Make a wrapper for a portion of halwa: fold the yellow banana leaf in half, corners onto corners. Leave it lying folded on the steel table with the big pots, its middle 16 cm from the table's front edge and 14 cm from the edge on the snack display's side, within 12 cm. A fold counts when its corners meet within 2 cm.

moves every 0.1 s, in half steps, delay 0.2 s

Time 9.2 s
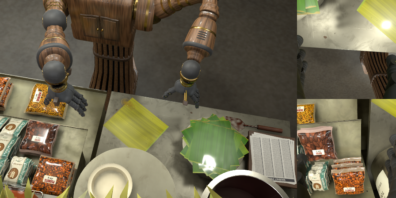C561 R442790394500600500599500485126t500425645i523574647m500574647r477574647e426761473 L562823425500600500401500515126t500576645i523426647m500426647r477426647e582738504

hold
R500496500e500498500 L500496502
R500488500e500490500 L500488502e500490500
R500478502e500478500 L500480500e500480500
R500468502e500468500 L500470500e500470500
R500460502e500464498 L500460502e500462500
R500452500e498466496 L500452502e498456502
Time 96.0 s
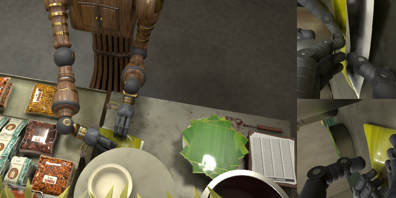C561 R490844373592529473477594525039t500517625i523574647m500574647r477574647e426822474 L495858393480544412509590543000t500509644i523489647m500492646r477489647e514870521

L500500500502500500500
R500506500
hold
hold
hold
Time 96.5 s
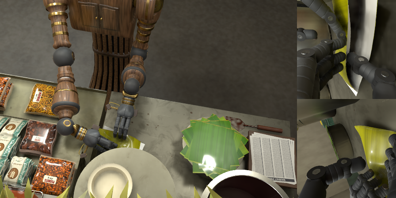C561 R490846373592530473477594525037t500517624i523573647m500571648r477573647e425822473 L495858393481546413509589545000t500509644i523489647m500492646r477489647e514870520

hold
R500504500 L500500500
R500508500
R500514500
R500516500
R500516500
R500516500
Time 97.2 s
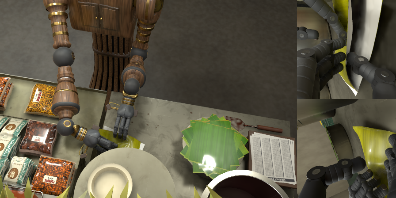C561 R490847373592529473477594525037t500517624i523571648m500571648r477572647e425822473 L495858393481545413509589545000t500509644i523489647m500491646r477489647e514870520

R500518500
R502518498
R502518498
R500518500500500498500
hold
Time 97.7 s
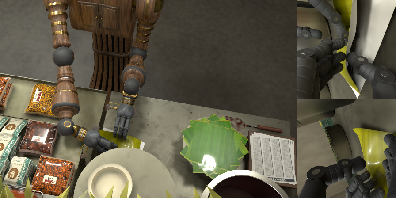C561 R490848373592530473477594525035t500517624i523566649m500569648r477570648e425821473 L495858393481545413509589544000t500509644i523489647m500491646r477489647e514869520

R502516500
Rt500500501
hold
hold
hold
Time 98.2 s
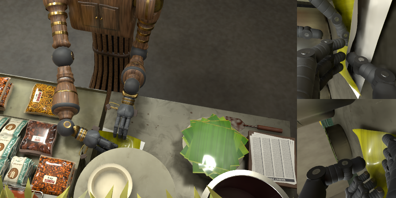C561 R490849373592529473478594525034t500517625i523564650m500568649r477569648e425821473 L495858393481545413509589544000t500509644i523489647m500491646r477489647e514870520

R502498500
R500480500
R498468500500500500500
R496460504500498502500
R489460505500498504500
R481462504502498504500
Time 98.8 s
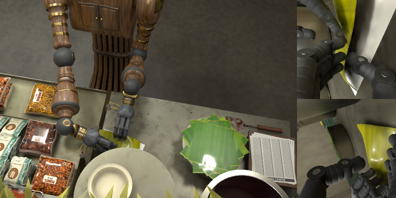C561 R490843373591530473476594526039t500517625i523573647m500573647r477573647e426823474 L495858393481546413509589545000t500508644i523489647m500491646r477489647e514870520

R476468501501496506500t500500499
R476472501501496508500
R486484503
hold
hold
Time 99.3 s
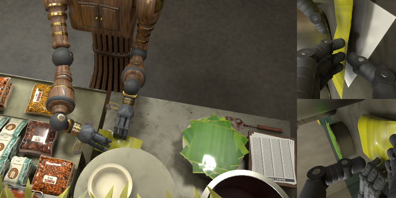C561 R484835374590536476471592526039t500517624i523574647m500574647r477574647e424822473 L495858393481546413509589545000t500508644i523489647m500491646r477489647e514870520

R500500500
hold
hold
Rt500501499
hold
hold
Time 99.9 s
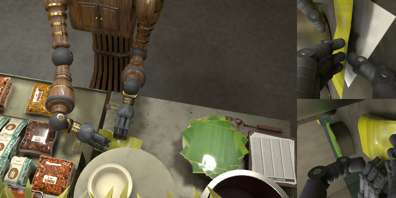C561 R484835374590535476471592526039t500517624i523574647m500574647r477574647e424822473 L495858393481546413509589545000t500508644i523489647m500491646r477489647e514870520

Rt500500501 L504500496500504500500
Rt500499501 L509500493500510500500
L511498491500512500500
Rt500500499 L511498491500514500500
Rt500501498 L511500489500516500500
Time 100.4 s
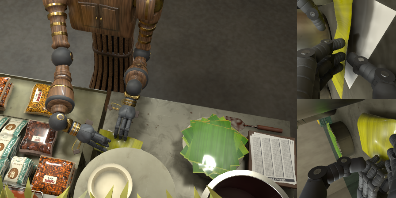C561 R484835374590535476471592526039t500517623i523574647m500574647r477574647e424822473 L496858392476546414512589544000t500508644i523489647m500491646r477489647e521870518

Rt500501497 L513500489500516500500
L513498489500516500500
Rt500500499 L513498489500516500500
Rt500500501 L511500489500514500500
Rt500500499 L509500491500512500500
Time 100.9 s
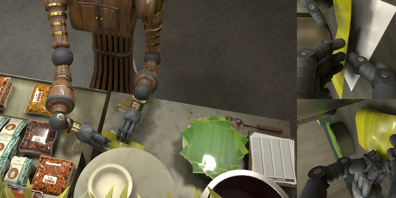C561 R484835374590535476471592526038t500518620i523574647m500574647r477574647e424822473 L499858389463546419519589542000t500508644i523489647m500491646r477489647e536868512

Rt500500498 L507498495500510500500
Rt500500497 L504498498
Rt500500497 L502498500500502500500
Rt500500497 L500500500
Rt500500497 L500500500
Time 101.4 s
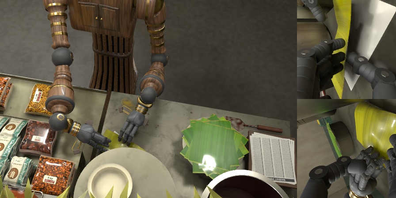C561 R484835374590536476471592526038t500518618i523574647m500574647r477574647e424822473 L501858387457546422522589540000t500508644i523489647m500491646r477489647e542866509

hold
R498494502500498500500t500500498
R483472508500492500500 L495498506500496500500
R468448517500484500500 L493498509500490500500
R461448530498478500500 L491496511500488500500
R463462542498476500500 L489496511500490500500
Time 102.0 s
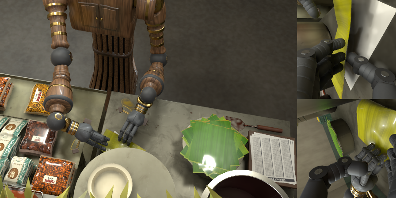C561 R480828376592535483469592523038t500518614i523574647m500574647r477574647e421820471 L500858388461546420520589541000t500508644i523489647m500491646r477489647e539867511

R470478555498474500500 L491496509500490500500
R479488564498472500500 L493498507500488500500
R491498567500472500500 L493498509500488500500
R499508568500474500500 L491496511500490500500
R507526563500474500500 L491496511500490500500
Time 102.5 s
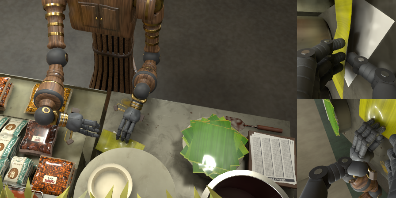C561 R474824391593536503464592515038t500518614i523574647m500574647r477574647e418823473 L498857390469546417516589543000t500508644i523489647m500491646r477489647e530869514

R513544552500474500500 L491494507500488500500
R519558534500480500500 L490486497502490498500
R520560520500488500500 L489478487506494499500
R513540509 L488474481508496499500
L490474481508498497500
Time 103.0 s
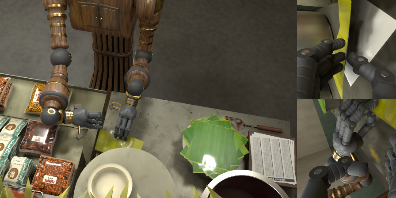C561 R478837404591535522462592507038t500518614i523574647m500574647r477574647e421828476 L495854390477549416512587547000t500508644i523489647m500491646r477489647e519869514

L492472481508498497500
L492474479508500499500
L495476475508500499500
L496478477508500497500
L497486486
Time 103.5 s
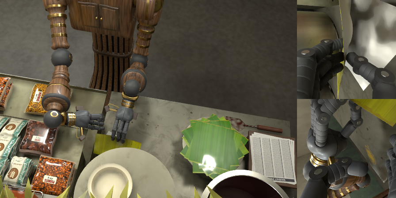C561 R478838404591536522462592507038t500518614i523574647m500574647r477574647e422829476 L493847384479556420514583554000t500508644i523489647m500491646r477489647e514864501

hold
hold
hold
hold
R500500500
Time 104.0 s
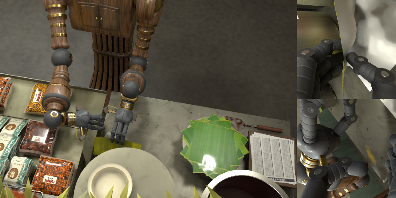C561 R478838404591536522462592507038t500518614i523574647m500574647r477574647e422829476 L493846383479557420514582555000t500508644i523489647m500491646r477489647e514863498

hold
hold
hold
hold
hold
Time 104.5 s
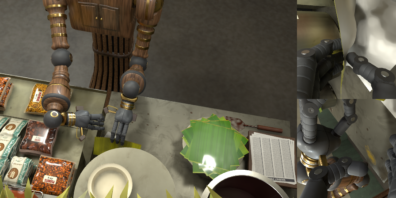C561 R478838404591536521462592507038t500518614i523574647m500574647r477574647e422829476 L493846382479557420514582555000t500508644i523489647m500491646r477489647e514863498

hold
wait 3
R511508495
R521516488498500500500
R524520484496500500500
R522522486
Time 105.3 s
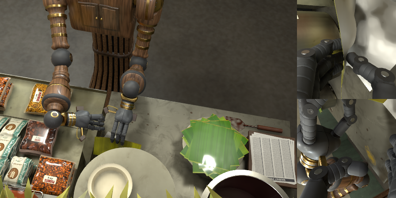C561 R480839403591536522462592507038t500518614i523574647m500574647r477574647e422827475 L493846383479557420514582555000t500508644i523489647m500491646r477489647e514863498

R519526490498502500500
R515528492498504500500
R509522495
R502516498
R500512500
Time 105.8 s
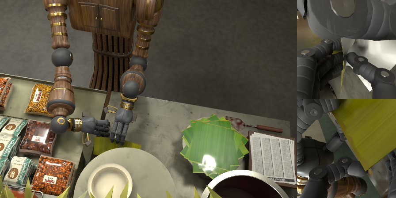C561 R485846400591536520463593505038t500518614i523574647m500574647r477574647e423824474 L493846382479557420514582555000t500508644i523489647m500491646r477489647e514863498

R500510502 L500500500
L505506490500508500500
L510514481500516500500
Rt500499502 L514518481498518502500
Rt500498508 L515520488498516502500
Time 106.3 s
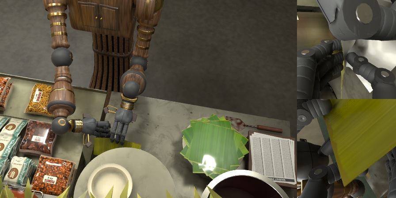C561 R485848400591536519462593505035t500519616i523569648m500572647r477574647e423824474 L493847381476557421517582554000t500508644i523489647m500491646r477489647e519863496

L516522498502514500500
L516524504504512498500
L515526506506510497500
L513526507508508497500
R500506500 L511524511511506495500
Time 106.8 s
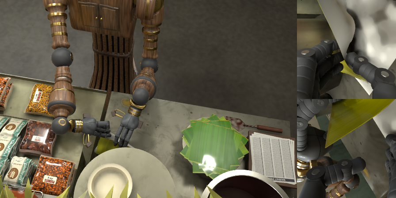C561 R485848400591536519462592505037t500517624i523569648m500572648r477574647e423824474 L497853380465558426524582552000t500509644i523489647m500491646r477489647e531863496

L508522515513502493500
L508520515513500493500
L506516515515500494500
L505510509511500495500
hold
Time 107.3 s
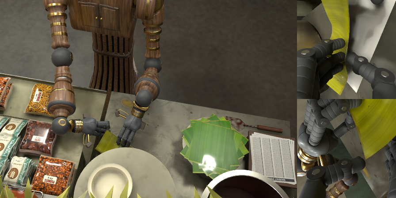C561 R485848400591536519462592505037t500517624i523568649m500571648r477574647e423823474 L500860384466567434530574560000t500508644i523489647m500491646r477489647e533862496

hold
hold
hold
hold
L500500498
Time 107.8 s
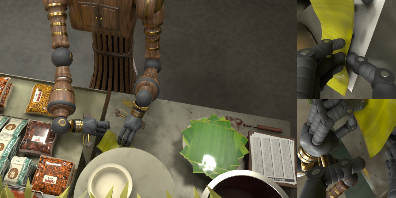C561 R485848400591536519462592505037t500517624i523568649m500571648r477574647e423823474 L500860385467570436531572562000t500508644i523489647m500491646r477489647e533862495

hold
hold
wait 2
L505506494504506498500
L509512491508512497500
L507512491509512495500
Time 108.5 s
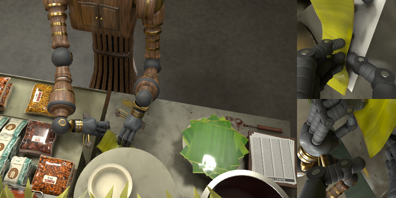C561 R485848400591536519462592505037t500517624i523568649m500571648r477574647e423823474 L500860384467570437532571562000t500508644i523489647m500491646r477489647e533862494

L503512492507508495500
L500512496
R500502502 L500508498502500498500
R498492502 L502508500
R496482504 L502506498502500500500
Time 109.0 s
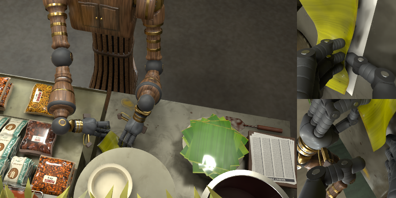C561 R485848400591536519462593505037t500517624i523568649m500571648r477574647e423824474 L502863383465575443539566564000t500507643i523489647m500490646r477489647e534860491

R485472508500498502500 L500506498t500498499
R476468516500496504500 Lt500496499
R470468517 Lt500495499
R468466513500498500500 L500504502t500494499
R474460503502500500500 L500504504500498500500
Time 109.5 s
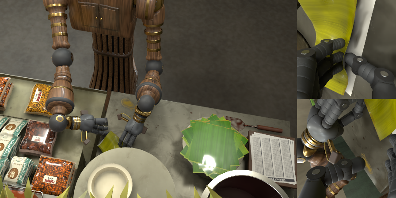C561 R481842402590538520460592504039t500517624i523574647m500574647r477574647e423828476 L502864383465575444539566564000t500505643i523489647m500489646r477489647e534860490

R484456496502502500500 L501504510500496500500t500498499
R495464491502504498500 L502504518500494500500t500500499
R503476490502504498500 L503504524500490500500
R505484488502504498500 L503504528502488500500
R507486487500506498500 L502504534502486500500
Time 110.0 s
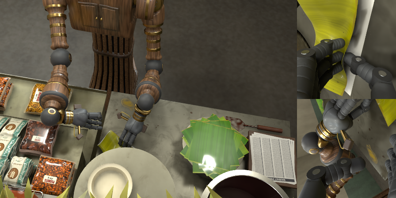C561 R477832402591537519461592506039t500517624i523574647m500574647r477574647e421827475 L502864385467575442537566565000t500504643i523489647m500488647r477489647e534861494

R510492485500508498500 L502504538500484500500
R510496485502508498500 L502502538500484500500t500499499
R512500485502506498500 L504502541500484500500
R514502483500506498500 L504504541500484500500
R514502485500506498500 L504504539502484500500
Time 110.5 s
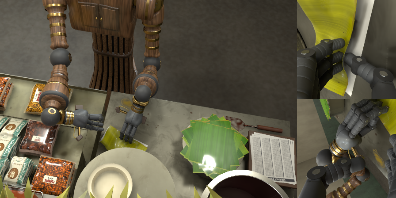C561 R479829398592536514463592510039t500517625i523574647m500574647r477574647e421824474 L503864395475575438527566570000t500505642i523489647m500489647r477489647e531866503

R514504485500506498500 L502502534502486500500t500498500
R513506487500506500500 L503502530500488498500
R511508489500506500500 L503504526500488500500
R507506493 L502502520502492500500
L501502514502494500500
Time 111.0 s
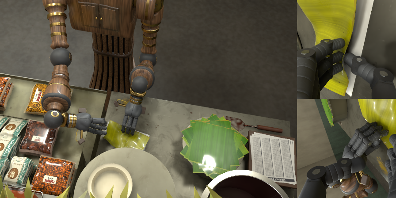C561 R483831394593534509465593512039t500517624i523574647m500574647r477574647e423823473 L504864404484575436518566573000t500504642i523489647m500489647r477489647e525869512

L501502506500496500500t500499500
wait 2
Lt500500499
Lt500501500
Lt500502500
hold
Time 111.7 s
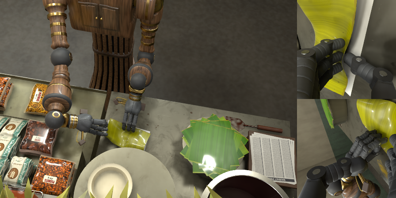C561 R483831393594534508465593512039t500517625i523574647m500574647r477574647e423823473 L505864406486575435516566573000t500505642i523489647m500489647r477489647e524869513

Lt500502501
hold
R504498500 Lt500501502
R518494504498498496500
R531490509495498493500 Lt500501503
R535502510495498491500
R530516505499498492500 L500504500
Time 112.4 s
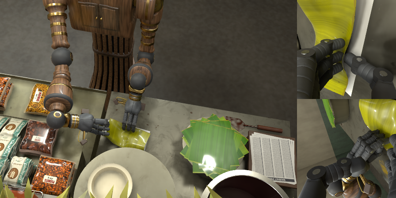C561 R487830394594532509467594510039t500517624i523574647m500574647r477574647e425823474 L505864406486575435516566573000t500505643i523489647m500488647r477489647e524869513

R518528498500500496500 Lt500501500
R509532491500504500500 Lt500501499
R503534488500506502500 L500504500
R501532488500506502500
R499530488500506502500 Lt500500499
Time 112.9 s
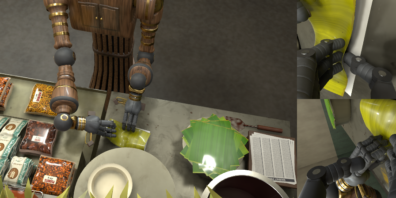C561 R492837393595529507470595510039t500517625i523574647m500574647r477574647e426824474 L505864406486575435516566573000t500504643i523489647m500488647r477489647e524869513

R499526488500504504500
R501524490500504504500 Lt500500499
R501522492502504504500 Lt500499499
R501520494
R500516496500502502500 Lt500499500
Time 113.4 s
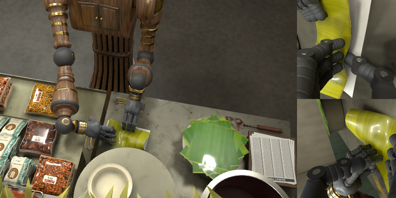C561 R492845390595532503468594512039t500517624i523572647m500574647r477574647e425823474 L505864406486575435516566573000t500505642i523488647m500489647r477489647e524869513

R500516498 Lt500500501
R502516500 Lt500500502
hold
R502508500t500500499 Lt500500501
hold
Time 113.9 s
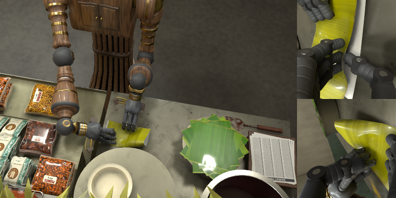C561 R491848390594533502467594511037t500517625i523568649m500571648r477574647e425822473 L505864407486575435516566573000t500504643i523488647m500488647r477489647e524869514

Lt500501500
Lt500501499
hold
Lt500501499
hold
Lt500512504i500497500m500496500r500497500
L500492500t500524504i500489500m500486500r500488500
L502484500t500527504i500489500m500484500
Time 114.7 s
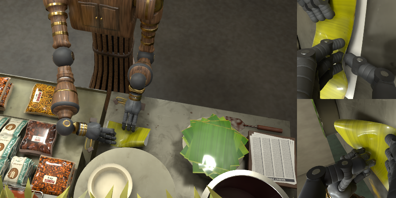C561 R491848390594533502467594512036t500517624i523568649m500571648r477574647e425822473 L505864406486575435516566573000t500506642i523488647m500489647r477488647e524869513

L502484502t500527502m500490500
L503488508t500522501m500497500
L504492517t500518501m500501500r500499500
L506494521504500498500t500514501
L507492525506500499500t500508502
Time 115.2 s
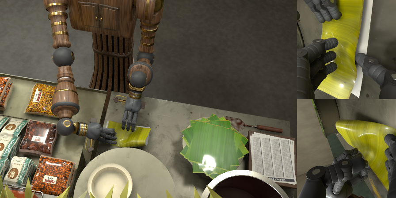C561 R492848390595533503467594512036t500517624i523567649m500570648r477574647e425822473 L505859408486575435516566573036t500529644i523477647m500476647r477477647e524869512

Rt500500501 L506486523508500499500t500505502
L504474517514500497500t500500501
L501460506519500496500t500493500
L497454488523500496500t500489500
L494460477521500496500t500490499
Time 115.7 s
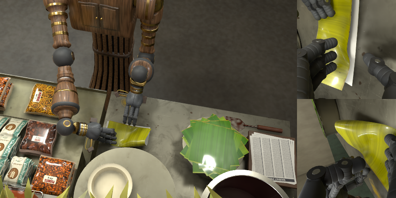C561 R492848390594533502467594512036t500517625i523567649m500570648r477573647e425822473 L506853413488582444517558580040t500535646i523477647m500477647r477477647e523867505

L498476484512500497500
hold
hold
hold
hold
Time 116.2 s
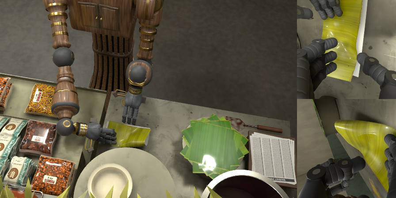C561 R492848390595533502467594512036t500517625i523567649m500570648r477573647e425822473 L506848410489587452518549585031t500526645i523477647m500477647r477477647e521862494

hold
L500500498
hold
Lt500484499i500489500m500488500r500489500
Lt500475491
Lt500472485i500489500m500488500r500489500
Lt500474483i500492500m500493500r500492500
Lt500479485
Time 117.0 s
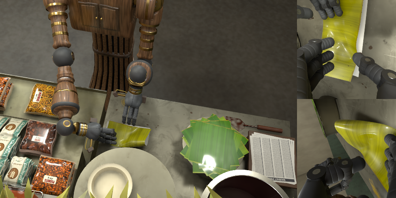C561 R492848390595533502467594512036t500517625i523567649m500570648r477573647e425822473 L506848410489587452518549585025t500510641i523468647m500467647r477468647e521862494

Lt500483487
Lt500486490
Lt500491493
hold
Lt500498497
